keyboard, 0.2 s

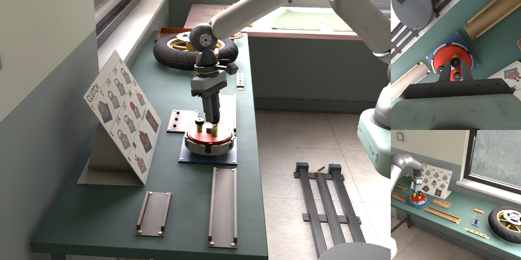R 58 572 1252, 14 99 -10, -59 0 -81, 24. Base. Camera 700, 1 44 90, 100 -2 0

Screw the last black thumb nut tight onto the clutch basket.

> f2 k1 q5 x6
